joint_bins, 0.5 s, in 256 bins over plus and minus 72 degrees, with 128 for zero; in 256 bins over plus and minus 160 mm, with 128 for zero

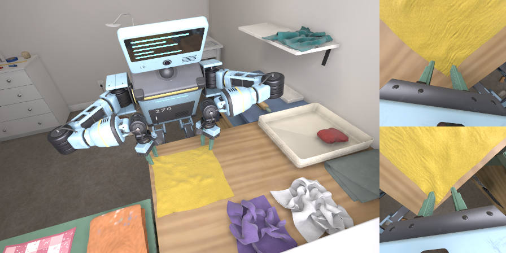R joints 118 48 -83 137 85 -89 31, 379 -153 812, 7 10 -99, 84 -54 0, 40. L joints 135 39 -100 135 88 -77 37, 379 115 811, 7 -10 -99, -85 -53 -1, 40. Torso joints 282. Base. Camera 1030 -83 1488, -77 14 -63, 25 96 -8

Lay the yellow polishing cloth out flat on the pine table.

131 121 129 113 136 125 84 99 128 122 132 113 138 123 81 102 128 128 128 128
